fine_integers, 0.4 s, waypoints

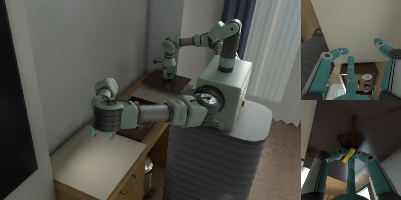R 463 -510 67, 0 0 -100, 0 -100 0, 7, tips 0 -18 146, 2 6 145, -8 6 143. L 433 252 131, -3 -1 -100, 91 40 -4, 49, tips 0 68 147, 13 -8 147, -13 -7 147. Base. Camera -150 1165 985, 34 -78 -52, -90 -42 5
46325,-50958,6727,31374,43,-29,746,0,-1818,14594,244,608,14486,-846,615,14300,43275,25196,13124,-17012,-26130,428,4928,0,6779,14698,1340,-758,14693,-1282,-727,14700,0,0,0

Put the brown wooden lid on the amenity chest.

46325,-50958,11727,31372,37,-37,0,0,66,13644,-1262,-1091,13082,734,-363,13210,43343,25226,13067,-17053,-26188,366,4996,0,6825,14688,1405,-747,14695,-1295,-726,14697,-7,22,2
